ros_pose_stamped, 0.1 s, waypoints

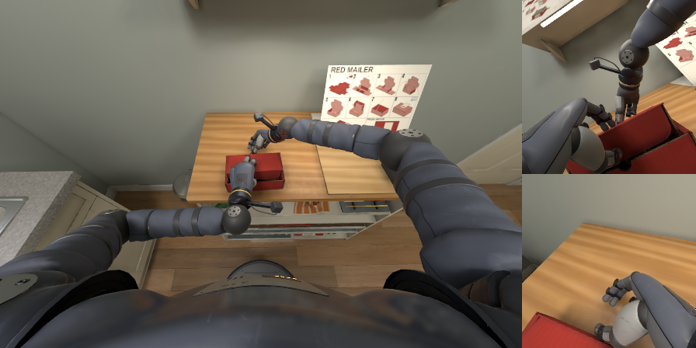R 611 39 924, -26 55 -79, 96 10 -24, 35, tips 16 19 124, 23 70 126, 6 70 126, -10 40 66, -21 39 59. L 462 28 981, 61 -14 -78, -79 -9 -61, 35, tips 14 -22 125, 24 -71 126, 7 -72 125, -10 -40 66, -21 -39 59. Base. Head 0 57. Camera 120 0 1495, 54 0 -84, 0 -100 0
right_pose: {position: {x: 0.6109, y: 0.0392, z: 0.9237}, orientation: {x: -0.660, y: -0.679, z: -0.114, w: 0.301}}
right_gripper: {position: 0.0355}
right_thumb: {thumb_x: 0.0157, thumb_y: 0.0194, thumb_z: 0.1244}
right_index: {index_x: 0.0233, index_y: 0.0696, index_z: 0.1255}
right_middle: {middle_x: 0.0063, middle_y: 0.0701, middle_z: 0.1256}
right_ring: {ring_x: -0.0098, ring_y: 0.0404, ring_z: 0.0660}
right_little: {little_x: -0.0210, little_y: 0.0393, little_z: 0.0594}
left_pose: {position: {x: 0.4624, y: 0.0276, z: 0.9813}, orientation: {x: -0.680, y: 0.654, z: -0.286, w: 0.171}}
left_gripper: {position: 0.0346}
left_thumb: {thumb_x: 0.0144, thumb_y: -0.0218, thumb_z: 0.1246}
left_index: {index_x: 0.0238, index_y: -0.0707, index_z: 0.1256}
left_middle: {middle_x: 0.0067, middle_y: -0.0720, middle_z: 0.1252}
left_ring: {ring_x: -0.0103, ring_y: -0.0403, ring_z: 0.0664}
left_little: {little_x: -0.0212, little_y: -0.0388, little_z: 0.0594}
base: {forward: 0.0000, left: 0.0000, turn_left: 0.000}
head: {pan: -0.002, tilt: 0.998}

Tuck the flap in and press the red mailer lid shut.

right_pose: {position: {x: 0.6194, y: 0.0140, z: 0.9373}, orientation: {x: -0.660, y: -0.678, z: -0.115, w: 0.301}}
right_gripper: {position: 0.0390}
right_thumb: {thumb_x: 0.0157, thumb_y: 0.0164, thumb_z: 0.1254}
right_index: {index_x: 0.0232, index_y: 0.0696, index_z: 0.1255}
right_middle: {middle_x: 0.0063, middle_y: 0.0702, middle_z: 0.1255}
right_ring: {ring_x: -0.0099, ring_y: 0.0404, ring_z: 0.0652}
right_little: {little_x: -0.0214, little_y: 0.0394, little_z: 0.0591}
left_pose: {position: {x: 0.4616, y: 0.0277, z: 0.9799}, orientation: {x: -0.701, y: 0.661, z: -0.237, w: 0.126}}
left_gripper: {position: 0.0210}
left_thumb: {thumb_x: 0.0143, thumb_y: -0.0256, thumb_z: 0.1239}
left_index: {index_x: 0.0238, index_y: -0.0704, index_z: 0.1256}
left_middle: {middle_x: 0.0064, middle_y: -0.0696, middle_z: 0.1250}
left_ring: {ring_x: -0.0096, ring_y: -0.0399, ring_z: 0.0657}
left_little: {little_x: -0.0204, little_y: -0.0388, little_z: 0.0585}
